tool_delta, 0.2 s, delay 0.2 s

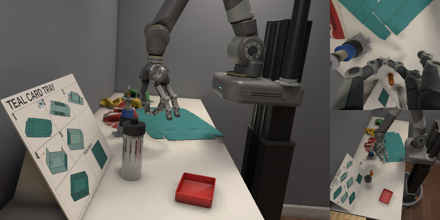R -30 269 1098, 0 100 0, 86 0 -51, 10, tips 0 -18 175, 30 95 176, 0 15 178, -30 95 176. Camera 405, 2 24 97, 100 -8 0

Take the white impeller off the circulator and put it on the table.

R498515591500500497490t500510496i500500500m500486494r500500500
